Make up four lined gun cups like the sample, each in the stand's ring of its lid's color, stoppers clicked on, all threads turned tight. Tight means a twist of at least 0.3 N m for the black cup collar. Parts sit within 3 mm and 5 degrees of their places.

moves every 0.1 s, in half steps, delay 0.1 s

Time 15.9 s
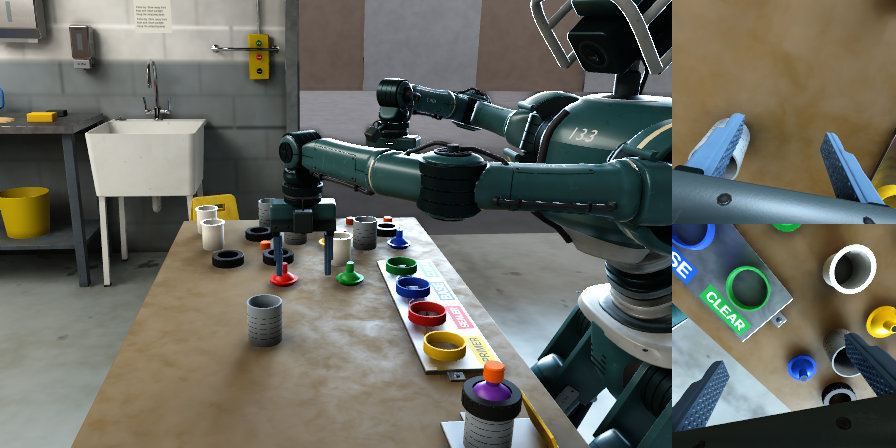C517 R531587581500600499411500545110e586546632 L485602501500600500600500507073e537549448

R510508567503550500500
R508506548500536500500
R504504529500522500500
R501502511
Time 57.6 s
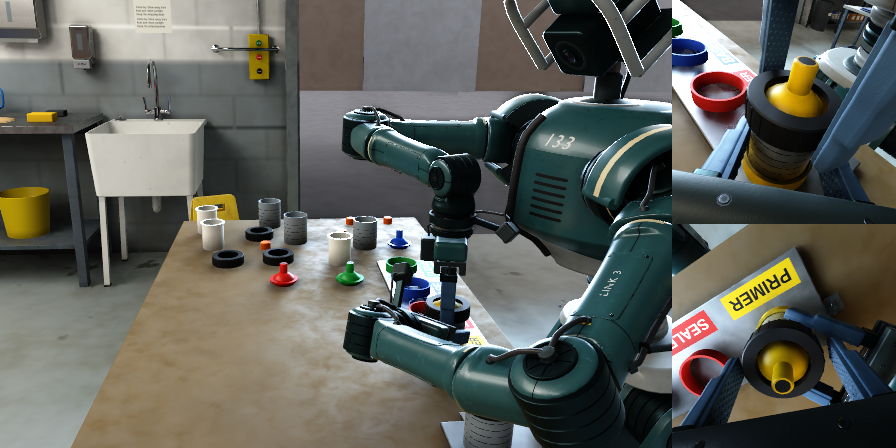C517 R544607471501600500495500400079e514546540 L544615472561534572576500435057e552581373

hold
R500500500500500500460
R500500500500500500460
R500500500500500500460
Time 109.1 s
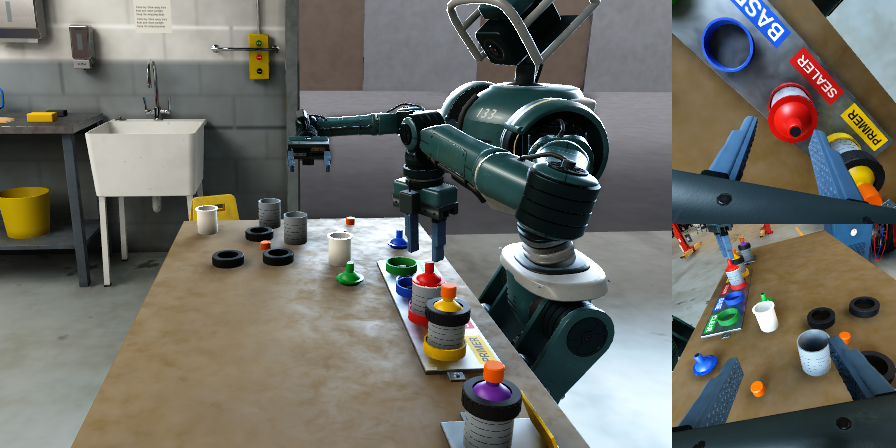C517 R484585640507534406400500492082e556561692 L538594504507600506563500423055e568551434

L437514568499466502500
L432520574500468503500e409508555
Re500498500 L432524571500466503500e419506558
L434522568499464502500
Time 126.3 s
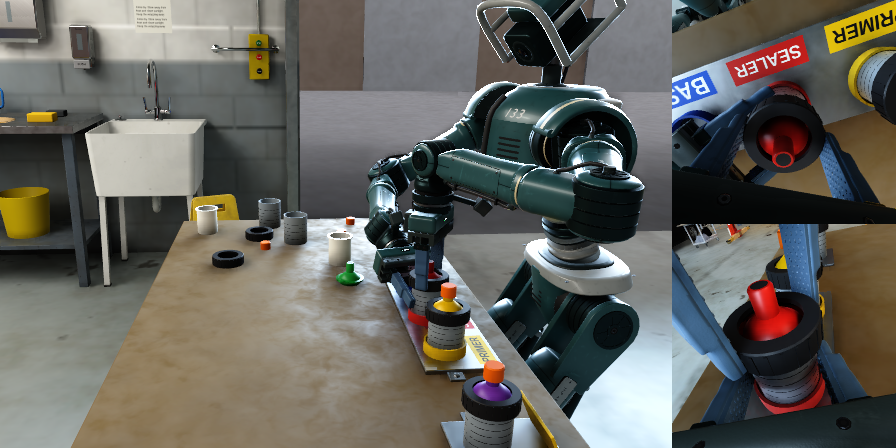C517 R543615499531534411406500467056e534587623 L541605501500600499455500411068e587554443

hold
L499500502503500500511
hold
hold
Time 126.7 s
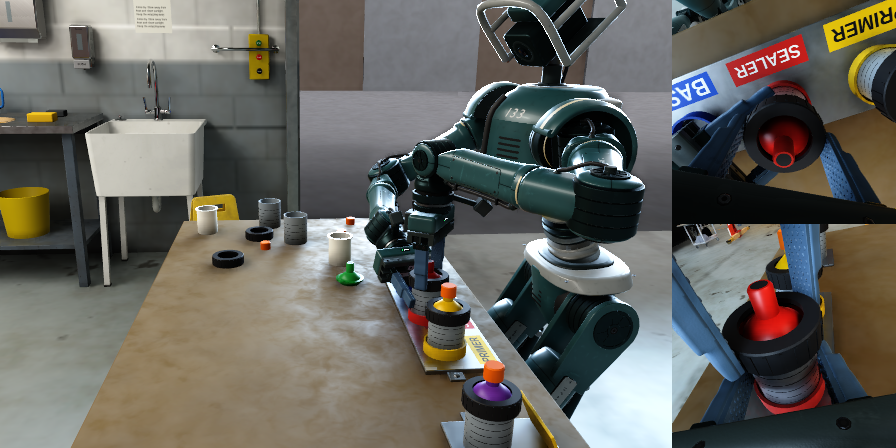C517 R543615499531534411406500467056e535587623 L541605501500600500454500411078e587554443

hold
L500500500500474500500
L500500500500430500500
L500500500499402502500
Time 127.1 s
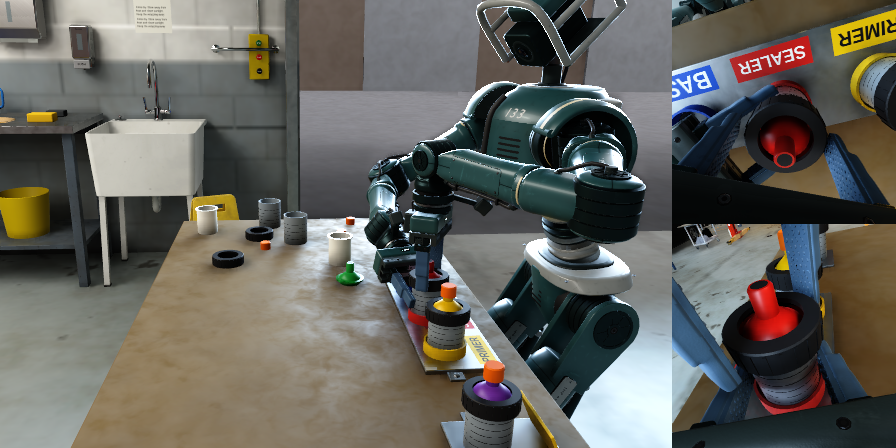C517 R543615499531534411406500467056e535587623 L541605501500600500477501403079e587554443

L500500500499392502500
L500500500500392500500
L500500500500390500500
L500500500500390500500e500494500
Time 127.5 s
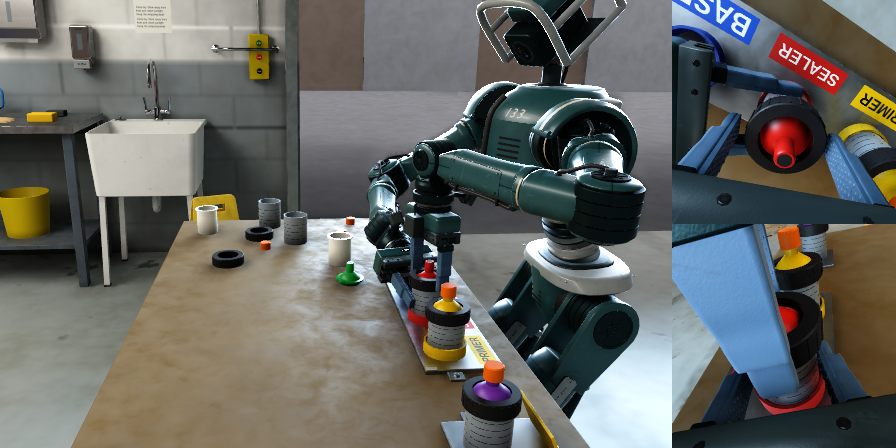C517 R543615499531534411406500467056e535587623 L541605501500600500556500417079e587555443

L500500500500390500500
L500500500500390500500
L500502500500390500500
L500500500500392500500
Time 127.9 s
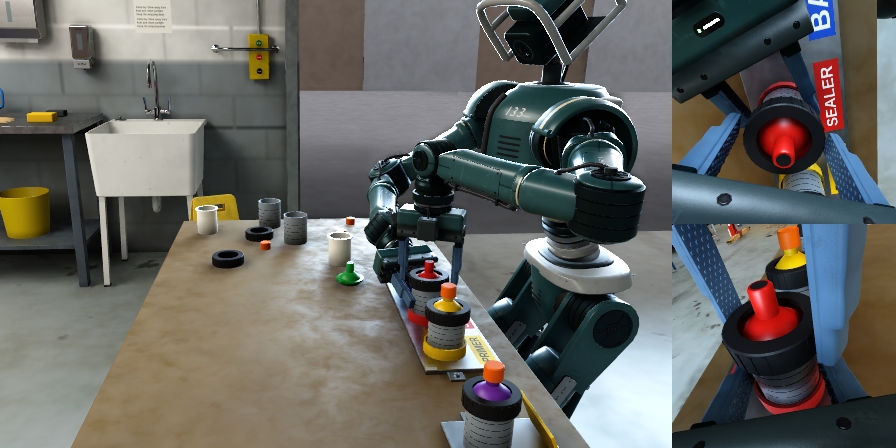C517 R543615499531534411406500467056e535587623 L541606501500600500597500476079e587555443

L500500500500392500500
L500500500499390502500
L500500500499390502500
L500500500500390500500e501494498
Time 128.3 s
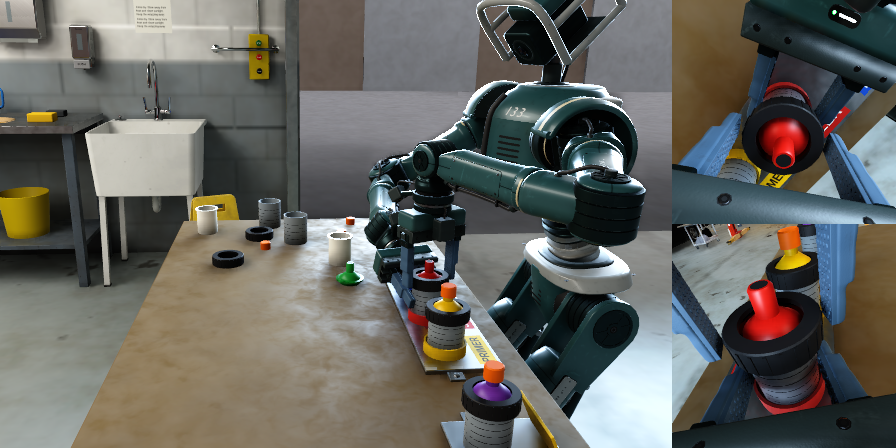C517 R543615499531534411406500467056e535587623 L541606501500600500577500564079e587556443

L500500500500390500500
L500500500500390500500
L500500500500392500500
L500500500499392502500
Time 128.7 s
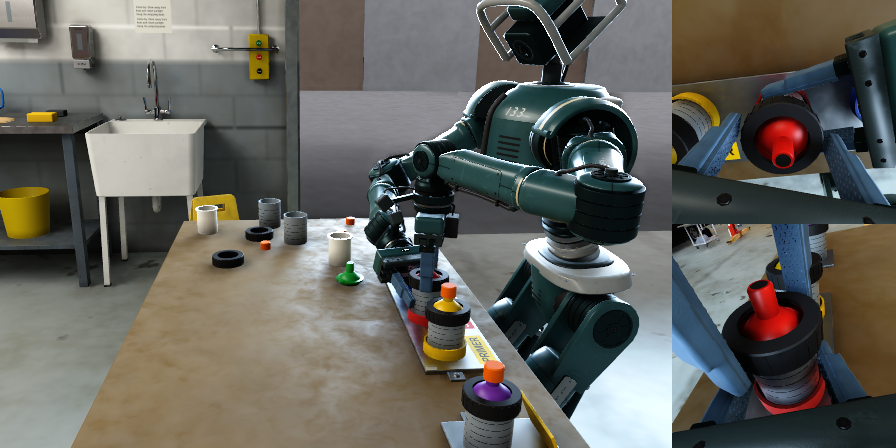C517 R543615499531534411406500467056e535587623 L541606501500600500514500599079e587555443

L500500500499392502500
L500500500500392500500
L500500500500390500500e501496498
L500500500500416500500
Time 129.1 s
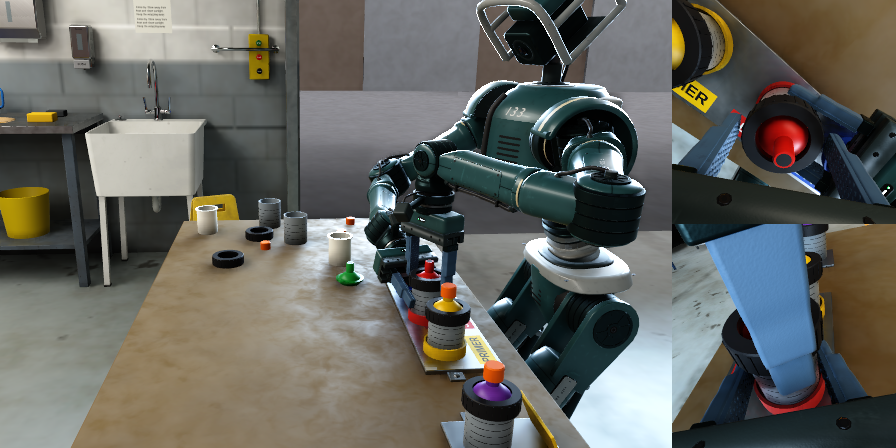C517 R543615499531534411406500467056e535587623 L541606501500600500437500577079e587556443

L502500501500458500500
hold
hold
L500500500500502500460
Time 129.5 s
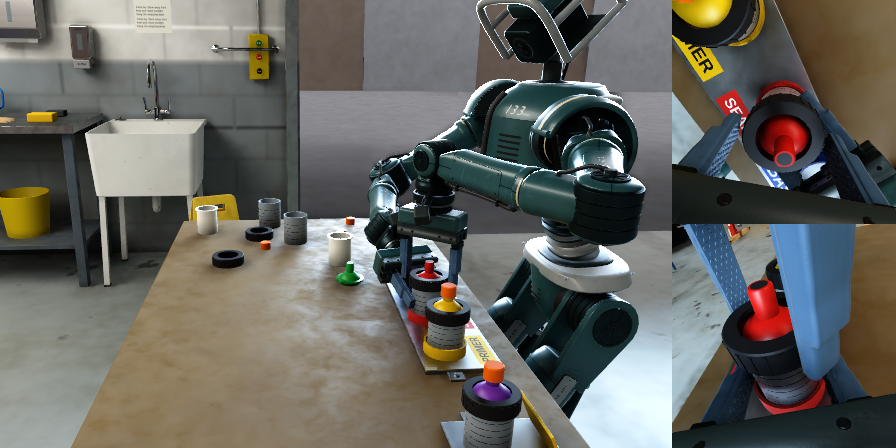C517 R543615499531534411406500467056e535587623 L541606501500600500417500556079e587555443

L500500500500502500460
L500500500500500500460
L500500500500500500460
L500500500500500500490
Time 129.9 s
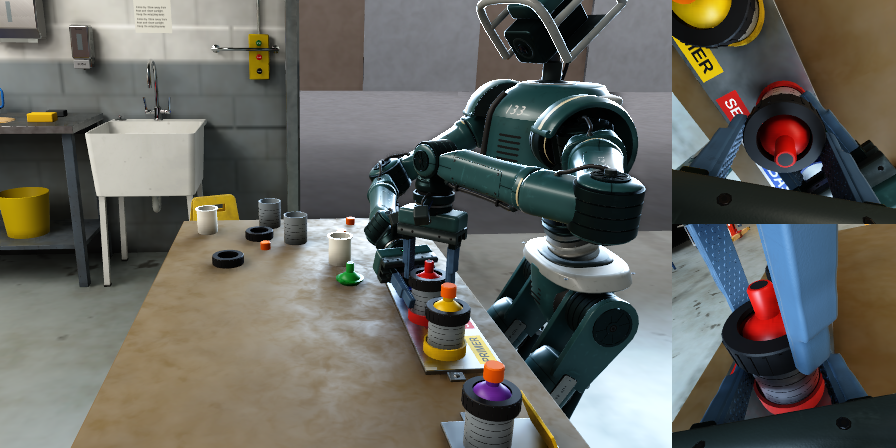C517 R543615499531534411406500467056e535587623 L541606501500600500417500556068e587555443

L500500500500500500490
L500500500500522500490
L500500500500564500500
L500500500500592500500
L499500502500600500500
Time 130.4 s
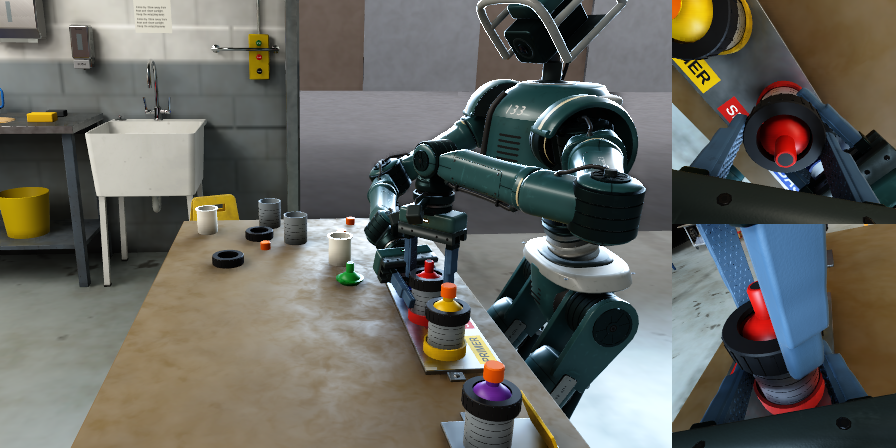C517 R543615499531534411406499467056e535587623 L541606501500600500432500573068e587555443

L499500502500600500500
L499500502500602500500
L499500502502602501500e500492500
L499500502502602501500
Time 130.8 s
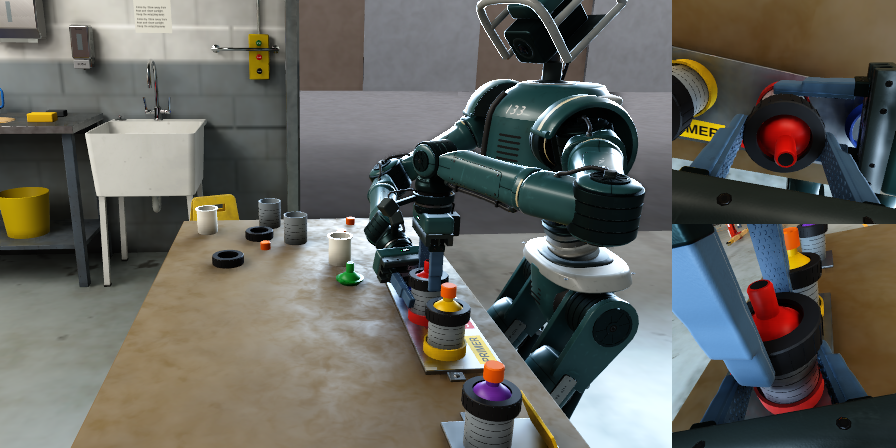C517 R543615499531533411406499467056e535587623 L541606501500600500501500600068e587556443

L499500502502602501500
L499500502502600501500
L499500502502600501500
L499500502502602501500
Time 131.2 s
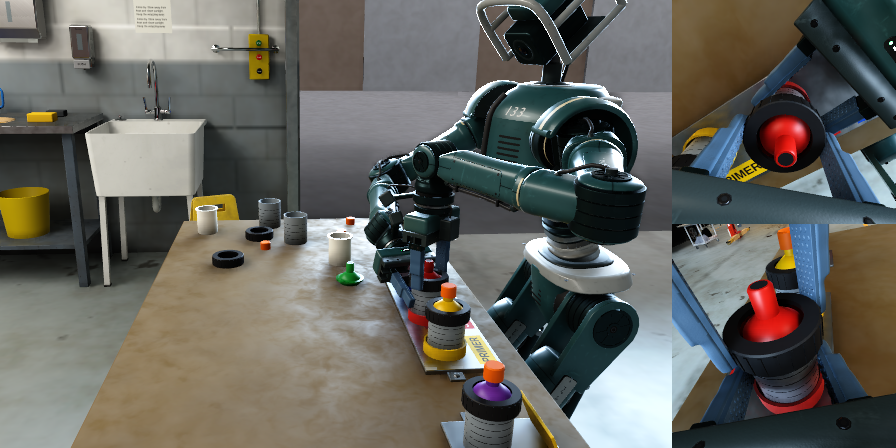C517 R543615499531534411406499467056e535587623 L541606501500600500571500571068e588555443

L499500502502602501500
L500500503502602501500
L500500503502602501500
L500500503502602501500e500494500
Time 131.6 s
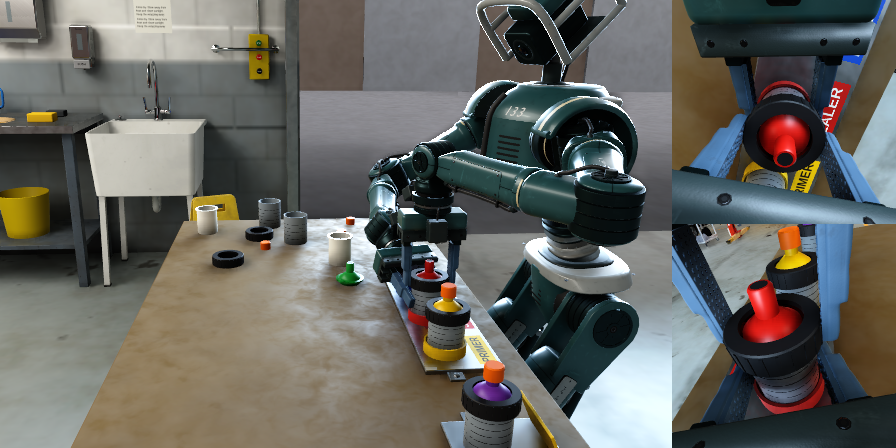C517 R543615499531534411406499467056e535587623 L541606500501600500600499502068e587555443

L500500503502600501500
L500498503502600501500
L500500503502602501500
L500500503502602501500
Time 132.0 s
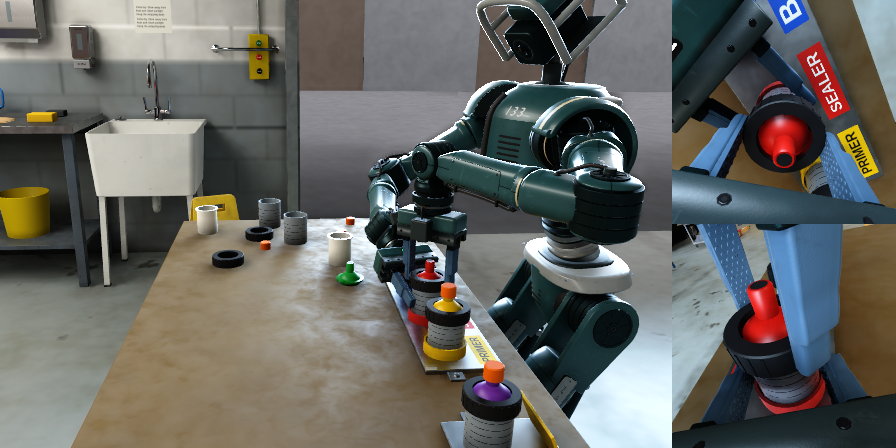C517 R543615499531534411406499466056e535586623 L541606500501600499573499432068e587555443

L500500503502602501500
L500500503503602500500
L500500503503580500500
L500498503502538501500
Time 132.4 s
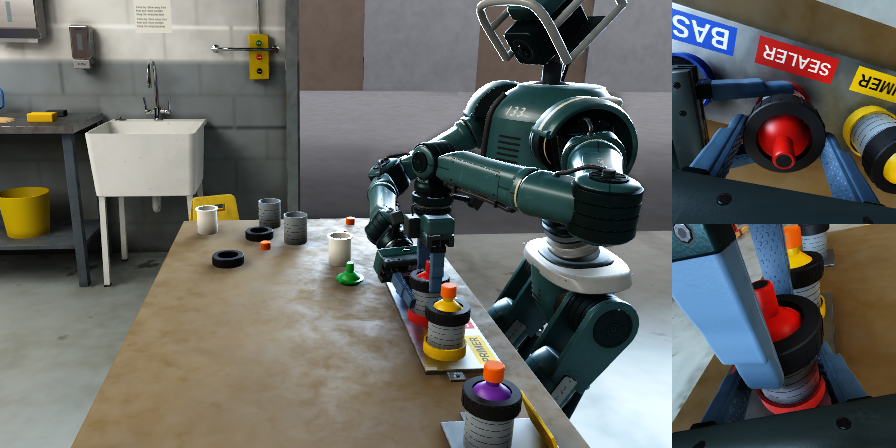C517 R543615499531534411406499466056e535586623 L541606501501600499505499400068e587555443

hold
hold
hold
L502500501503500500511
hold
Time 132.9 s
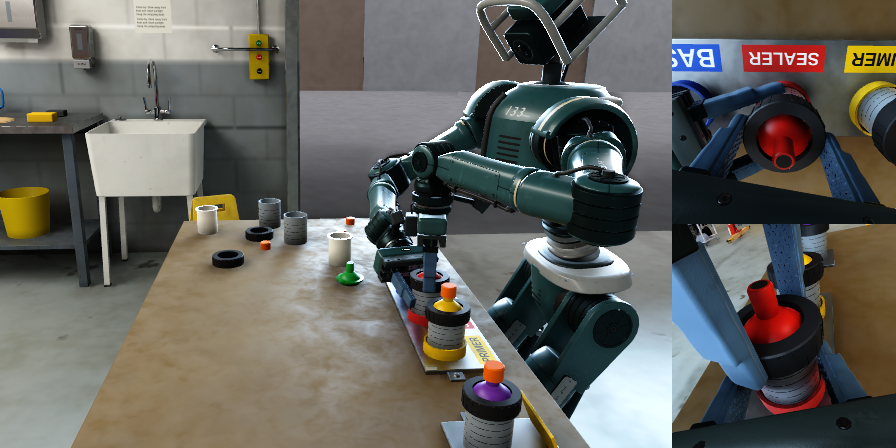C517 R543615499531534411406499466056e535586623 L541606501501600499488499401068e587555443

hold
hold
L500500500500474500500e503492497
L500500500500430500500
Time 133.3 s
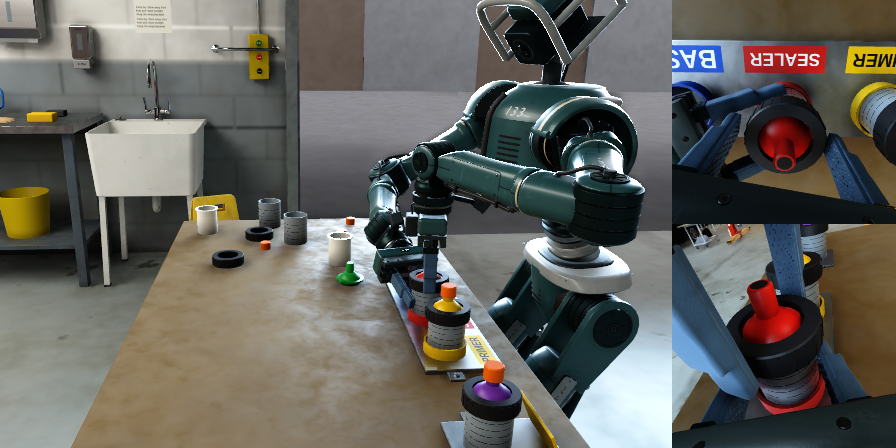C517 R543615499531534411406500467056e535587623 L541606501501600500488500401079e587555443

L500498500499400502500
L500500500499392502500
L500500500500392500500
L500500500500390500500
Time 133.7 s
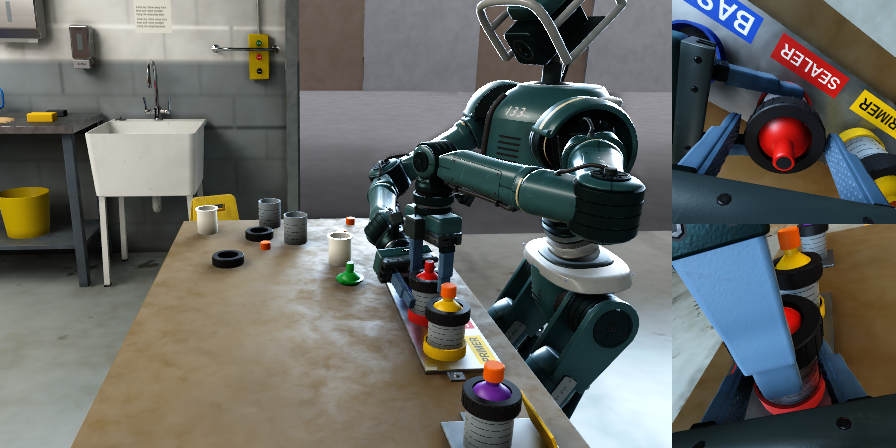C517 R543615499531534411406500467056e535587623 L541606501500600500551500414079e587555443

L500500500500390500500
L500500500500390500500e500494500
L500500500500392500500
L499500502499390502500
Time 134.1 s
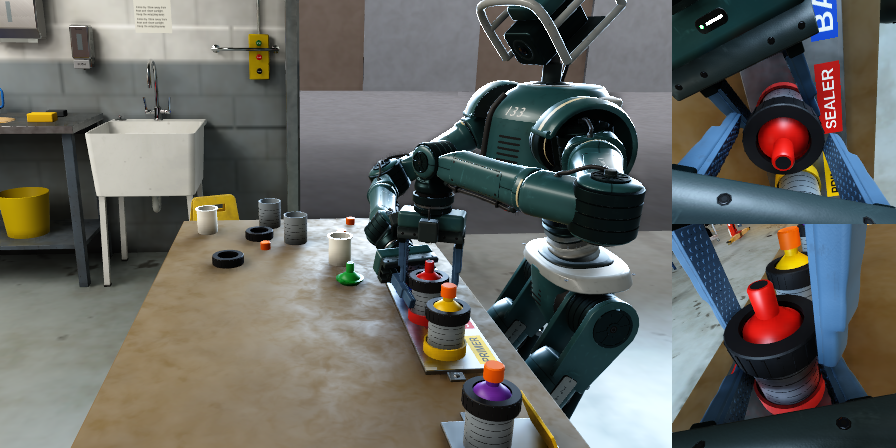C517 R543615499531534411406500467056e535587623 L541606501501600500598499480079e587555443

L500500500499390502500
L500500500500390500500
L500500500500390500500
L500500500500390500500
